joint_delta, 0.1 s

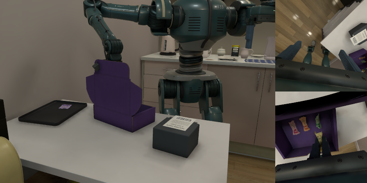R joints 51 104 -86 125 76 -57 71, 247 -447 98, 1 0 -100, -71 -70 0, 7. L joints 101 17 -87 79 100 -98 63, 498 46 331, 0 0 -100, 0 -100 0, 110. Torso joints 460. Base. Camera 1220 -486 377, -96 14 -26, 14 99 1

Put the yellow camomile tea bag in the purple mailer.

R483428488474453513573501 L500500500501500500500500
